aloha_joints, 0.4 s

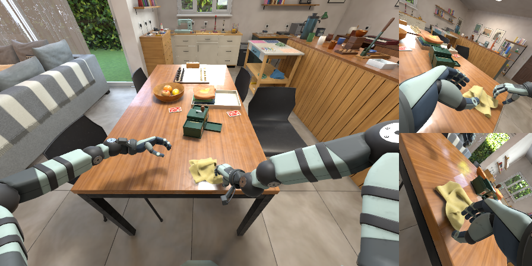R joints 123 30 37 131 21 38 -36, 458 -90 784, 15 7 -99, 89 42 17, 40, tips 12 13 104, 18 66 106, 3 65 105, -11 66 102. L joints 93 57 66 87 -4 -44 -21, 533 144 885, -37 -88 -31, -92 39 1, 39, tips 12 -14 104, 18 -66 105, 3 -65 105, -11 -66 102. Torso joints 601. Base. Head 0 42. Camera 138 1 1341, 74 0 -67, 0 -100 0
[1.619, 0.999, 1.160, 1.518, -0.062, -0.766, -0.370, 0.49, 0.012, -0.014, 0.104, 0.018, -0.066, 0.105, 0.003, -0.065, 0.105, -0.011, -0.066, 0.102, 2.155, 0.526, 0.650, 2.280, 0.367, 0.666, -0.631, 0.50, 0.012, 0.013, 0.104, 0.018, 0.066, 0.106, 0.003, 0.065, 0.105, -0.011, 0.066, 0.102, 0.601, 0.000, 0.000, 0.000, 0.001, 0.733]

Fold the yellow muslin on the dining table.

[1.619, 1.000, 1.160, 1.519, -0.062, -0.766, -0.371, 0.49, 0.012, -0.013, 0.104, 0.018, -0.066, 0.105, 0.003, -0.065, 0.105, -0.011, -0.066, 0.102, 2.103, 0.520, 0.637, 2.261, 0.325, 0.699, -0.673, 0.49, 0.012, 0.014, 0.104, 0.018, 0.066, 0.106, 0.003, 0.065, 0.105, -0.011, 0.066, 0.102, 0.601, 0.000, 0.000, 0.000, 0.001, 0.734]
